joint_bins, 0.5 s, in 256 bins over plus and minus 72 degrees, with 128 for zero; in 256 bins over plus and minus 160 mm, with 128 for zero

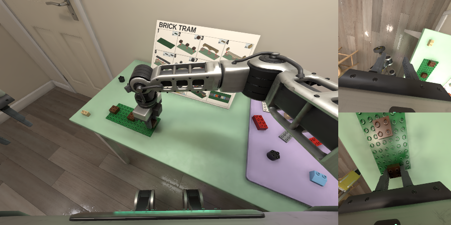R joints 78 3 -96 85 -101 83 19, 391 66 37, 0 0 -100, 91 -42 0, 30. L joints 73 101 -68 128 95 -92 94, 280 399 171, 0 0 -100, 91 -41 0, 46. Torso joints 356. Base. Head -1 53. Camera 114 -1 461, 61 -1 -80, -1 -100 0

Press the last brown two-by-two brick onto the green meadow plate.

126 128 127 127 127 126 128 0 128 128 128 128 128 128 128 107 128 128 128 128 128 128
